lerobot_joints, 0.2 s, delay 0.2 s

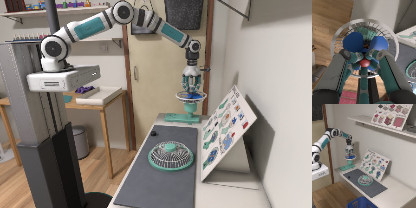R joints -24 59 61 0 60 152, 697 283 1093, 0 0 -100, -62 -79 0, 20, tips 0 -16 145, 17 -6 146, 11 15 146, -11 15 145, -17 -5 146. Torso joints 900. Base. Camera 683 -851 1405, -17 93 -33, 99 16 -3
{"j1.pos": -23.8, "j2.pos": 59.2, "j3.pos": 60.5, "j4.pos": 0.0, "j5.pos": 60.2, "j6.pos": 152.0, "grip.pos": 13, "thumb_x.pos": 0.0, "thumb_y.pos": -16.4, "thumb_z.pos": 145.2, "index_x.pos": 17.5, "index_y.pos": -5.7, "index_z.pos": 146.3, "middle_x.pos": 11.5, "middle_y.pos": 15.4, "middle_z.pos": 146.1, "ring_x.pos": -10.9, "ring_y.pos": 15.3, "ring_z.pos": 145.5, "little_x.pos": -16.5, "little_y.pos": -4.9, "little_z.pos": 146.0, "t1.pos": 899.9, "forward.pos": 0.0, "left.pos": 0.0, "turn_left.pos": 0.0}

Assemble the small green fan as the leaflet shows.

{"j1.pos": -23.8, "j2.pos": 59.3, "j3.pos": 60.3, "j4.pos": 0.1, "j5.pos": 60.5, "j6.pos": 165.4, "grip.pos": 14, "thumb_x.pos": 0.0, "thumb_y.pos": -17.5, "thumb_z.pos": 145.3, "index_x.pos": 18.0, "index_y.pos": -5.9, "index_z.pos": 145.6, "middle_x.pos": 11.6, "middle_y.pos": 16.5, "middle_z.pos": 146.2, "ring_x.pos": -11.0, "ring_y.pos": 16.4, "ring_z.pos": 145.6, "little_x.pos": -17.1, "little_y.pos": -5.1, "little_z.pos": 145.5, "t1.pos": 899.9, "forward.pos": 0.0, "left.pos": 0.0, "turn_left.pos": 0.0}
